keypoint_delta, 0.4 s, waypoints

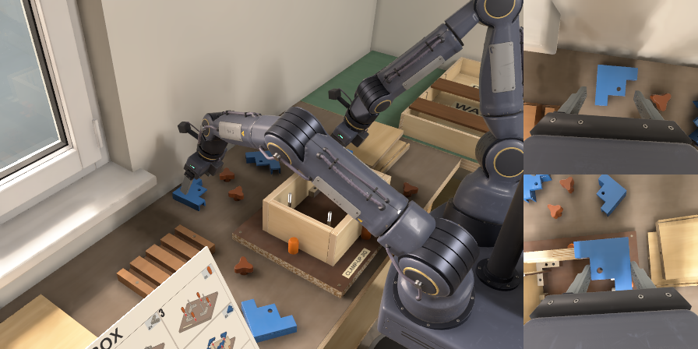R 197 771 1126, -32 91 25, 60 0 80, 69. L -173 845 1098, -34 91 23, 56 0 83, 87. Base. Camera 908, 0 60 80, 100 -1 0

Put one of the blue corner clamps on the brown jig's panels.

R500508502509500511489500487 L500500500 B500500500
